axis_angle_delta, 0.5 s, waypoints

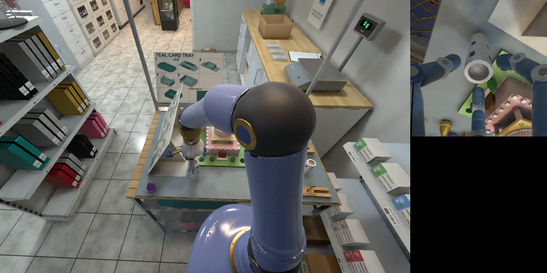R 382 213 153, 0 0 -100, 100 -3 0, 50, tips 0 -33 147, 28 17 147, -29 16 146. Base. Camera 17 154 758, 64 2 -77, 3 -100 0

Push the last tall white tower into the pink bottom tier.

position: 0.0 0.0 -3.4; rotation: 0.64 -0.77 0.02 0.1; gripper: 5.0; index: 0.0 0.0 0.0; middle: 0.0 0.0 0.0
base: 0.0 0.0 0.0
